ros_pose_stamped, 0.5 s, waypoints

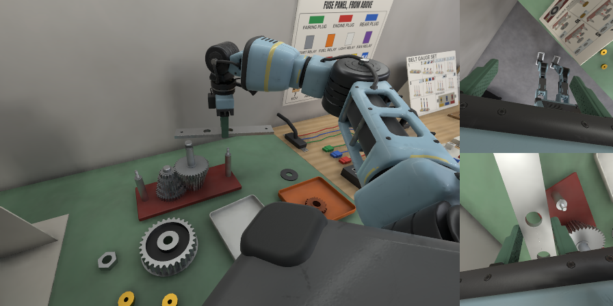R 514 -533 166, 0 -1 -100, -66 75 -1, 44. L 425 260 399, 0 0 -100, 0 -100 0, 110. Base. Head -54 36. Camera 154 -71 496, 48 -65 -58, -81 -59 0
right_pose: {position: {x: 0.5137, y: -0.5328, z: 0.1657}, orientation: {x: -0.351, y: 0.936, z: -0.006, w: 0.000}}
right_gripper: {position: 0.0438}
left_pose: {position: {x: 0.4253, y: 0.2601, z: 0.3993}, orientation: {x: -1.000, y: 0.000, z: 0.000, w: 0.001}}
left_gripper: {position: 0.1100}
base: {forward: 0.0000, left: 0.0000, turn_left: 0.000}
head: {pan: -0.937, tilt: 0.623}

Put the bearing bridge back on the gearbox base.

right_pose: {position: {x: 0.5329, y: -0.4358, z: 0.2049}, orientation: {x: -0.449, y: 0.894, z: -0.007, w: 0.002}}
right_gripper: {position: 0.0338}
left_pose: {position: {x: 0.4253, y: 0.2607, z: 0.3984}, orientation: {x: -1.000, y: 0.000, z: 0.000, w: 0.000}}
base: {forward: -0.0004, left: -0.0003, turn_left: 0.000}
head: {pan: -0.936, tilt: 0.624}
